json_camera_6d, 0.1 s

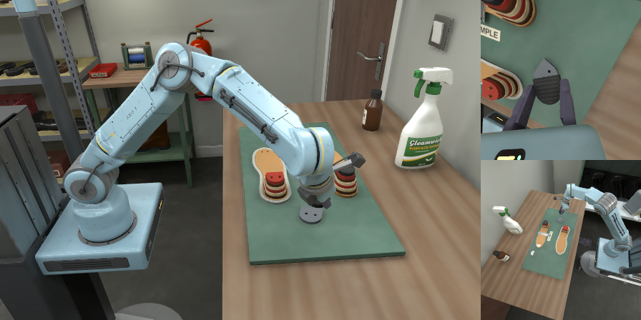R 188 93 753, 35 56 75, 55 52 -65, 40. Base. Camera 584, -4 -85 -52
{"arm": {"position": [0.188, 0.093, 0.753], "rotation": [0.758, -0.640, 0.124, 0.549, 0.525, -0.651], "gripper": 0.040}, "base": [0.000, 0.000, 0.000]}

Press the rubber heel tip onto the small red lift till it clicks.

{"arm": {"position": [0.178, 0.081, 0.767], "rotation": [0.672, -0.706, 0.222, 0.673, 0.458, -0.581], "gripper": 0.032}, "base": [0.000, 0.000, 0.000]}
